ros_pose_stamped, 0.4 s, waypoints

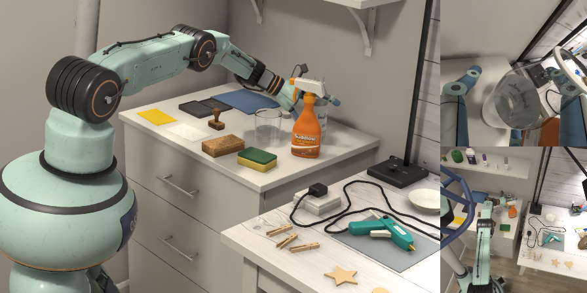R 526 598 87, 88 -5 -47, -4 -100 2, 119, tips 0 -69 150, 57 35 150, -54 38 151. Camera 348 -1417 870, -6 91 -41, 100 7 2
pose: {position: {x: 0.5255, y: 0.5980, z: 0.0871}, orientation: {x: 0.858, y: -0.014, z: 0.514, w: 0.019}}
gripper: {position: 0.1187}
thumb: {thumb_x: 0.0000, thumb_y: -0.0694, thumb_z: 0.1498}
index: {index_x: 0.0571, index_y: 0.0348, index_z: 0.1496}
middle: {middle_x: -0.0537, middle_y: 0.0380, middle_z: 0.1508}

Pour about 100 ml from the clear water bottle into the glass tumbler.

pose: {position: {x: 0.5256, y: 0.5978, z: 0.0873}, orientation: {x: 0.858, y: -0.014, z: 0.514, w: 0.019}}
gripper: {position: 0.1421}
thumb: {thumb_x: 0.0000, thumb_y: -0.0824, thumb_z: 0.1473}
index: {index_x: 0.0710, index_y: 0.0408, index_z: 0.1470}
middle: {middle_x: -0.0707, middle_y: 0.0414, middle_z: 0.1470}
